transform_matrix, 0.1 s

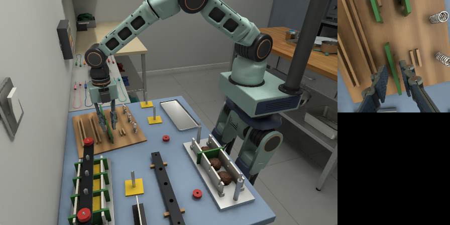R 622 -13 65, 0 -1 -100, -99 -13 0, 26. Base. Camera 615 760 586, -25 -81 -53, -96 30 1
matrix: 0.125 -0.992 0.000 0.622 -0.992 -0.125 -0.007 -0.013 0.007 0.001 -1.000 0.065; gripper: 0.026
base: 0.000 0.000 0.000

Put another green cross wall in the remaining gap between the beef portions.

matrix: 0.126 -0.992 0.002 0.622 -0.992 -0.126 -0.007 -0.013 0.007 -0.001 -1.000 0.061
